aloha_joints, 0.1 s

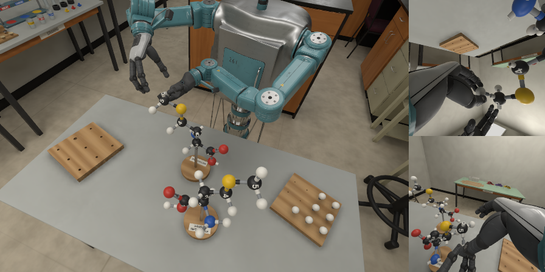R joints 91 40 -59 100 75 -69 61, 553 -88 383, 1 54 -84, 99 13 9, 90, tips 15 -6 124, 24 99 125, 6 99 125. L joints 78 1 -93 105 -14 -90 -55, 520 -82 311, 89 14 43, -43 59 68, 19, tips 15 -29 125, 24 -63 126, 6 -62 125. Torso joints 352. Base. Camera 918 338 779, -54 -35 -77, -59 81 5
[1.354, 0.017, -1.616, 1.830, -0.245, -1.571, -0.968, 0.20, 0.015, -0.029, 0.125, 0.024, -0.063, 0.126, 0.006, -0.062, 0.125, 1.581, 0.696, -1.024, 1.747, 1.308, -1.201, 1.062, 0.94, 0.015, -0.006, 0.124, 0.024, 0.099, 0.125, 0.006, 0.099, 0.125, 0.352, 0.000, 0.000, 0.000]

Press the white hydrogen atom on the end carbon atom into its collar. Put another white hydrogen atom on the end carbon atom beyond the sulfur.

[1.359, 0.028, -1.611, 1.833, -0.239, -1.562, -0.971, 0.04, 0.016, -0.035, 0.122, 0.023, -0.058, 0.124, 0.006, -0.059, 0.123, 1.581, 0.697, -1.024, 1.747, 1.308, -1.201, 1.062, 0.94, 0.015, -0.006, 0.124, 0.024, 0.099, 0.125, 0.006, 0.099, 0.125, 0.352, 0.000, 0.000, 0.000]
